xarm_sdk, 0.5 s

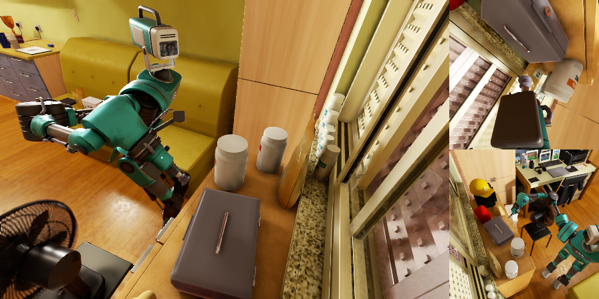R 307 -558 188, 71 -8 -70, -55 57 -61, 40. Camera 403 -857 523, -4 78 -62, 99 10 6
arm.set_servo_cartesian([306.7, -557.9, 187.6, -138.9, 21.0, -118.5])
arm.set_gripper_position(850)

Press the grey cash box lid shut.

finish()
